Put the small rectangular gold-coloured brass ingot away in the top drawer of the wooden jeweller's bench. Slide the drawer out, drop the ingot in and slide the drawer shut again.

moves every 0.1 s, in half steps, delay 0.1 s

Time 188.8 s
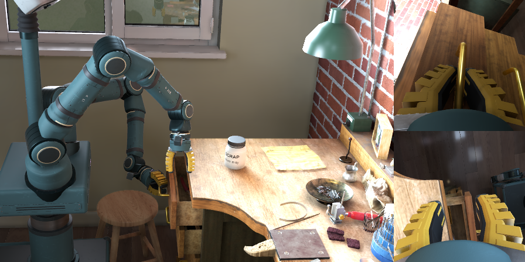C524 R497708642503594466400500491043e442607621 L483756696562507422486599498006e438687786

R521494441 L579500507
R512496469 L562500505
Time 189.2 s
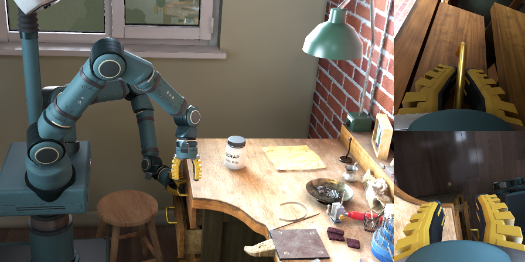C524 R500707631503594466400500491043e441607618 L497756697563508422486599499006e442686782

L525500501
R500500500 L512500500
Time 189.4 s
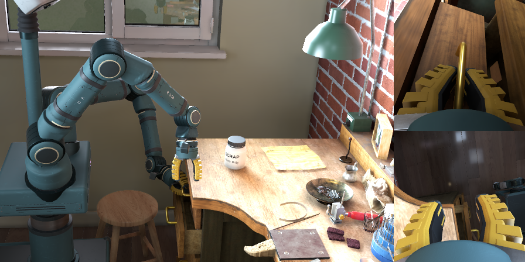C524 R500707631503594466400500491043e441607618 L500756697563508423486599499006e443686781

hold
hold
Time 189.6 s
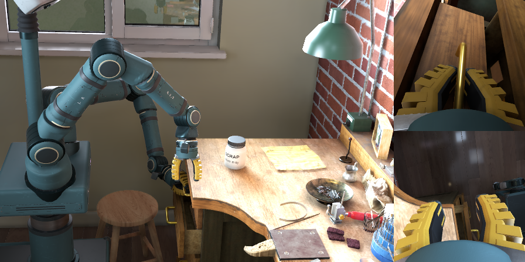C524 R500707631503594466400500491043e441607618 L501756697562508422486599499007e443686781

hold
hold
L506500501500498500518
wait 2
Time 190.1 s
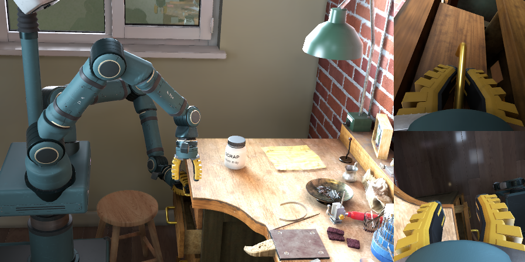C524 R500707631503594466400500491043e441607618 L501756697562508422486599499007e443686781

hold
hold
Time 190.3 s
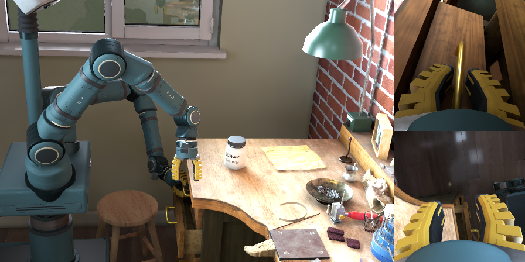C524 R500707631503594466400500491043e441607618 L501756697562508422486599499023e443686781

hold
hold
